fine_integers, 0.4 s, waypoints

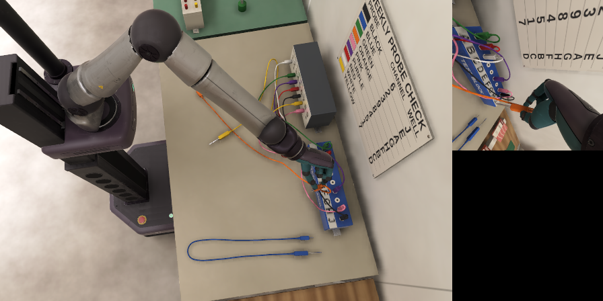R 664 -304 232, 8 -72 -69, 99 12 -1, 2, tips 15 34 124, 16 57 126, 7 45 62, -10 43 56, -22 42 51. Base. Camera 422 -490 1168, 0 33 -94, 99 -14 -5
66374,-30363,23227,16261,18431,-7044,166,1527,3428,12405,1586,5695,12571,654,4492,6244,-997,4295,5551,-2185,4192,5074,0,0,0

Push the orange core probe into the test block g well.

75152,-32248,20846,16133,17764,-7545,0,1823,5919,11355,2090,3254,11365,651,4496,6239,-1018,4239,5591,-2148,4192,5080,4,9,2
